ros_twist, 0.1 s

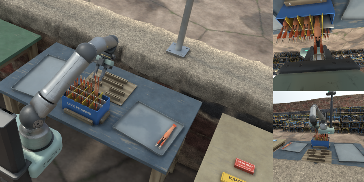R 514 -51 264, -64 1 -77, 0 -100 -1, 33. Base. Camera -639 -761 1401, 69 27 -67, 45 -88 11

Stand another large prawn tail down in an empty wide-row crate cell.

twist: {linear: {x: -0.004, y: 0.006, z: -0.175}, angular: {x: 0.00, y: 0.00, z: 0.00}}
gripper: {position: 0.027}
cmd_vel: {linear: {x: 0.000, y: 0.000}, angular: {z: 0.00}}
